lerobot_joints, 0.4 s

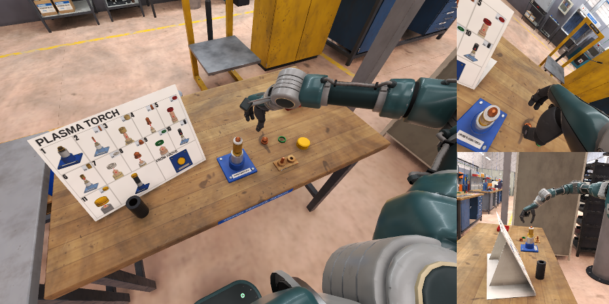R joints 99 75 -112 112 58 -49 51, 532 -309 180, 0 -1 -100, 100 0 0, 41, tips 15 19 124, 24 75 126, 6 75 125, -10 40 66, -21 39 60. Torso joints 764. Base. Head -24 53. Camera 121 -35 657, 55 -24 -80, -40 -92 0
{"j1.pos": 98.7, "j2.pos": 75.2, "j3.pos": -112.1, "j4.pos": 112.2, "j5.pos": 57.7, "j6.pos": -49.5, "j7.pos": 50.6, "grip.pos": 43, "thumb_x.pos": 14.7, "thumb_y.pos": 18.8, "thumb_z.pos": 124.0, "index_x.pos": 24.0, "index_y.pos": 74.9, "index_z.pos": 125.7, "middle_x.pos": 6.0, "middle_y.pos": 74.6, "middle_z.pos": 125.0, "ring_x.pos": -9.9, "ring_y.pos": 40.3, "ring_z.pos": 66.1, "little_x.pos": -20.9, "little_y.pos": 39.3, "little_z.pos": 59.6, "t1.pos": 763.8, "forward.pos": 0.0, "left.pos": 0.0, "turn_left.pos": 0.0, "pan.pos": -23.7, "tilt.pos": 52.6}

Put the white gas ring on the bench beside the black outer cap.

{"j1.pos": 102.8, "j2.pos": 71.2, "j3.pos": -113.5, "j4.pos": 122.0, "j5.pos": 54.1, "j6.pos": -57.7, "j7.pos": 63.1, "grip.pos": 43, "thumb_x.pos": 14.6, "thumb_y.pos": 18.8, "thumb_z.pos": 123.9, "index_x.pos": 24.0, "index_y.pos": 75.1, "index_z.pos": 125.7, "middle_x.pos": 5.9, "middle_y.pos": 74.6, "middle_z.pos": 125.0, "ring_x.pos": -10.0, "ring_y.pos": 40.3, "ring_z.pos": 65.7, "little_x.pos": -20.7, "little_y.pos": 39.4, "little_z.pos": 59.7, "t1.pos": 760.7, "forward.pos": 0.1, "left.pos": 0.0, "turn_left.pos": 0.0, "pan.pos": -23.6, "tilt.pos": 52.6}
